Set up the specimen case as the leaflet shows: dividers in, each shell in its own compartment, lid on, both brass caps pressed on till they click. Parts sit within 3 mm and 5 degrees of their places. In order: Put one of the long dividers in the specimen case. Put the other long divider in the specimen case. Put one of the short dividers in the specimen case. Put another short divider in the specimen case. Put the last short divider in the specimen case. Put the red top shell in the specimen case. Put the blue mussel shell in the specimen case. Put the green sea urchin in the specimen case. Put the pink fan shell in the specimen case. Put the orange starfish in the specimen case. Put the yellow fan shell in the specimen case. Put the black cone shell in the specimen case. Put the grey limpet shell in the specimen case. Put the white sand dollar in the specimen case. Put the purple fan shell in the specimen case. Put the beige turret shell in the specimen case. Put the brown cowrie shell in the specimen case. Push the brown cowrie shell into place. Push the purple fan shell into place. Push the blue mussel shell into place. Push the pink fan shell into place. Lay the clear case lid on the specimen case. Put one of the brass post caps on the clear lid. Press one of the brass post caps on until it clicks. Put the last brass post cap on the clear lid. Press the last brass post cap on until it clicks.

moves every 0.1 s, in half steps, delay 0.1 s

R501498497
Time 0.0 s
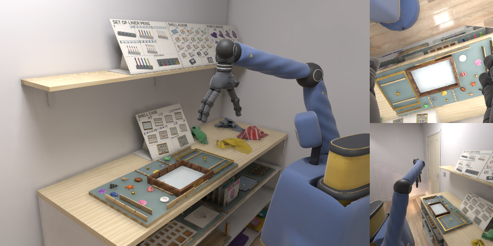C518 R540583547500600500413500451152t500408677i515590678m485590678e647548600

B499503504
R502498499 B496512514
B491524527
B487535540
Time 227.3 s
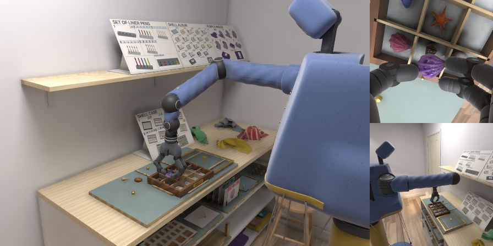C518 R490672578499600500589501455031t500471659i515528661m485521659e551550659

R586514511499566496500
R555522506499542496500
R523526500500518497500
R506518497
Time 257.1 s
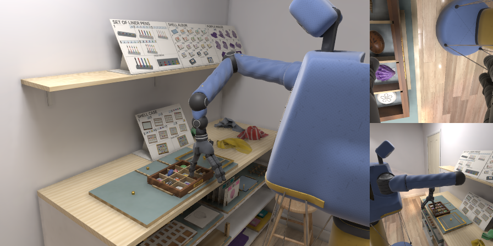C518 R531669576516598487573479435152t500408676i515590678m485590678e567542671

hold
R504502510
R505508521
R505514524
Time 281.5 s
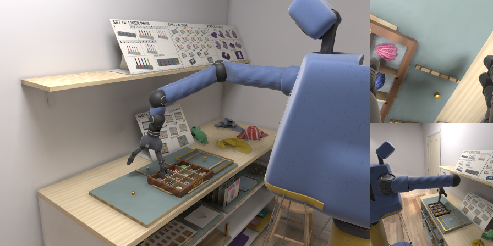C518 R456669595480598505405479524152t500408677i515590678m485590678e550553658

R499500496
hold
hold
R500508497
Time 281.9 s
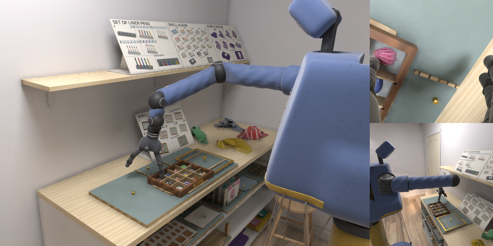C518 R456671593480598505405480522152t500408677i515590678m485590678e549554657

R500522497
R501526499
R500520497
R498512493501494501500
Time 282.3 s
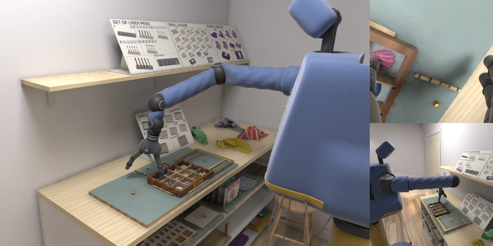C518 R456675593480598505405480522152t500408677i515590678m485590678e549557657

R498504487501486501500
R498502484499480501500
R497502483499478501500
R495502482501478501500
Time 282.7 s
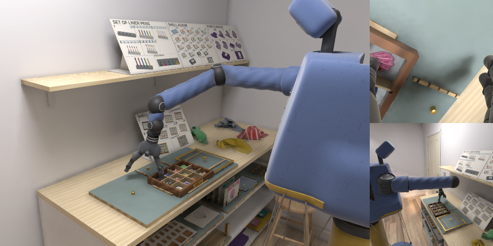C518 R455676591480598503403480514152t500407677i515590678m485590678e549558657

R495500482503478503500t500501500e496498496
R498498487500484503500e500498500
R501496493e504502504
R501490496t500502501e504500504
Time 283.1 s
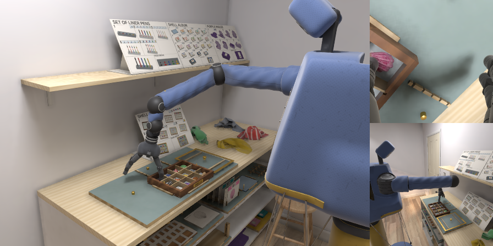C518 R455676589480598500402480500152t500407676i515590678m485590678e548557656

R499480499
R495472511
R493468524t500499500
R492476531
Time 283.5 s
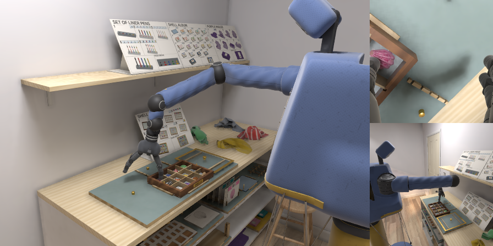C518 R454673590480598500402480499152t500409677i515590678m485590678e549555657

R492490528
R496498516
hold
R500498497
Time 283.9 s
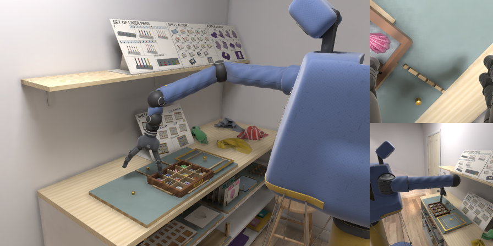C518 R453671596479598499402479499152t500408677i515590678m485590678e551554659

hold
R503498497501496501500
R511496494501486501500
R521494490500474500500e512488511
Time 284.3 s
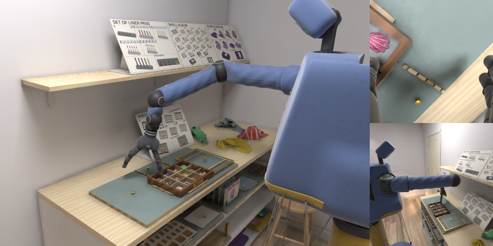C518 R453671596479598499402479498152t500407677i515590678m485590678e551554659

R538494484500448500500
R556494479500426500500
R565496476500414500500
R562502476501414499500e524484521
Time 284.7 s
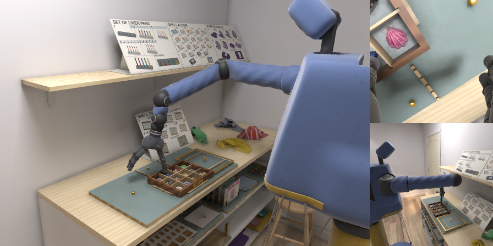C518 R460670592480598492409479463152t500408677i515590678m485590678e556550663

R541518484501442499500e510496510
R517532491499476499500e501514501
R506530494499492499500
R503514494499496499500
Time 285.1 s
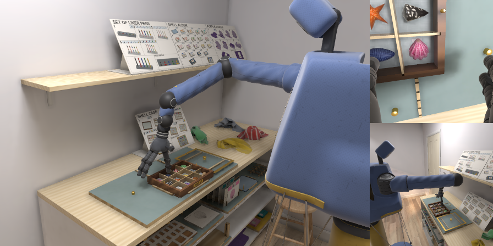C518 R470674589485598485433479428152t500408677i515590678m485590678e559549666

R505502489500492500500t500501500
R510502484500488500500
R507498487499490501500
R504496493499494501500
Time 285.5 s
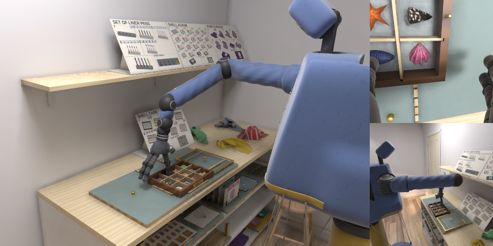C518 R471676588487598484438480424152t500407676i515590678m485590678e558550665

R501488496t500502501
R499480496
R492466500
R483460503
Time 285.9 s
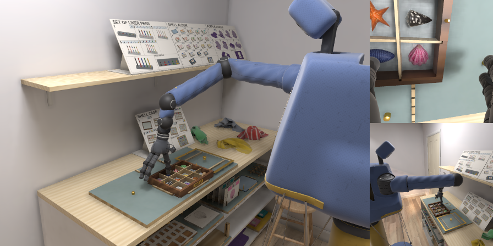C518 R471674587487598484440479423152t500408677i515590678m485590678e558549665

R477470506t500499500
R475488506
R483498503
hold
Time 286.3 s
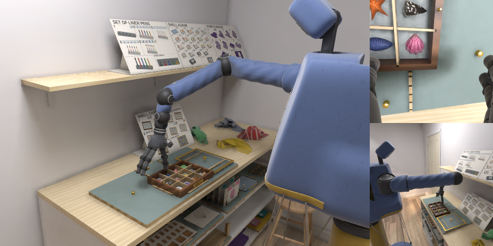C518 R466668589487598483440479423152t500408677i515590678m485590678e557546664

R500498497
hold
R501498499
R507496507500504500500e507500504
R515496520500508500500e519496515
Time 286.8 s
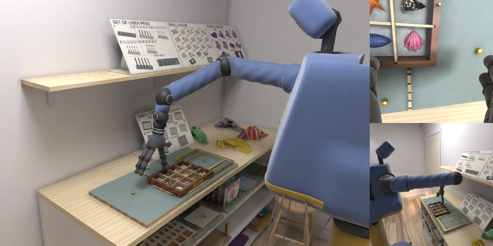C518 R465669589487598483440479423152t500408677i515590678m485590678e557546664

R528496543500514500500e537502528
R537494566500520500500e556504540
R550502584500528500500e576512551
R551494594500530500500e584504554
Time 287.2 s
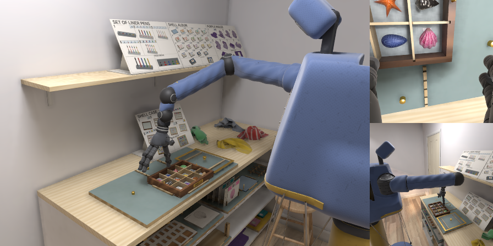C518 R471669598486598485432479429152t500408677i515590678m485590678e565546670

R551496588500528500500e579502545
R541496573500524500500e566504536
R528504546501516499500e539506521
R513506524501508499500
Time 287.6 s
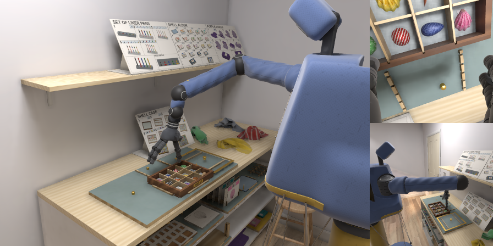C518 R481668617482598488419478445152t500408677i515590678m485590678e582546680

R504510507501504499500
R503502500
R501496499
hold
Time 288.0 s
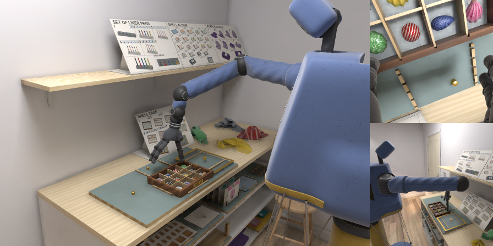C518 R483670621483598489417479448152t500408677i515590678m485590678e584547681

R503498494500502500500
R510498484500514500500
R517502477500524500500
R517510477501522501500
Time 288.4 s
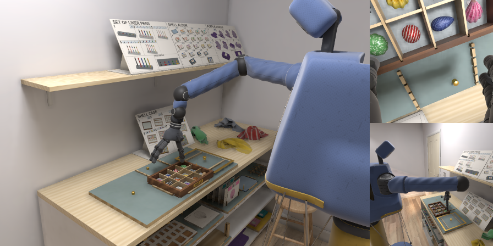C518 R484670620482598490415479452152t500408677i515590678m485590678e585547681

R512516484501516501500
R504512493500510500500
R499506501
R497502503
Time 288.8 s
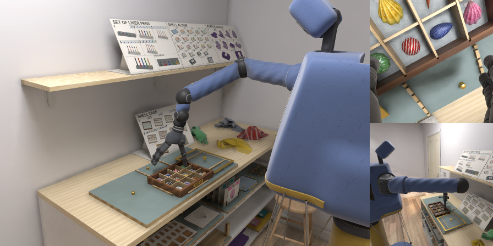C518 R486673617480598492409479464152t500408677i515590678m485590678e585550681

R499498501t500501500
R500490500
R499484501
R492480514
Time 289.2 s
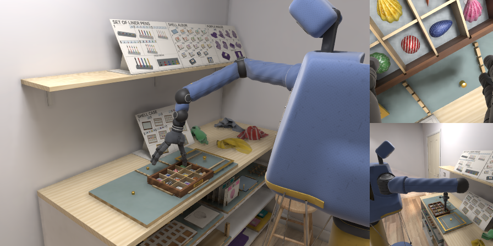C518 R485672618481598492409480464152t500408677i515590678m485590678e584550681

R484478531
R482484536
R485492530
R493496516
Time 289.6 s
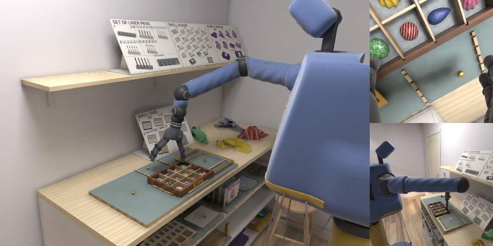C518 R483669624481598492409479464152t500408677i515590678m485590678e586548682

hold
R500496497
hold
R501496496
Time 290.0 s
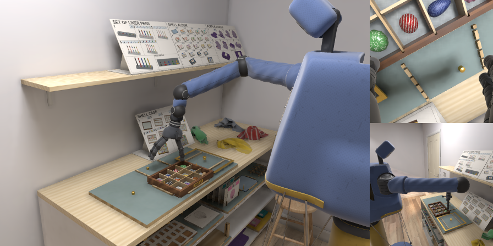C518 R482669626481598492409479464152t500408677i515590678m485590678e586548682

R510494490500494500500
R522492477500488500500
R544494454500478500500
R564496434500468500500e514496505
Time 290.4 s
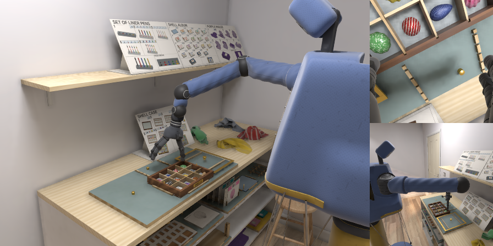C518 R484668624481598491411479460152t500408677i515590678m485590678e587548683

R579496418500460500500e517496505
R586496408500458500500e516498507
R586502414501460499500e511508505
R571496427501464499500e501500501
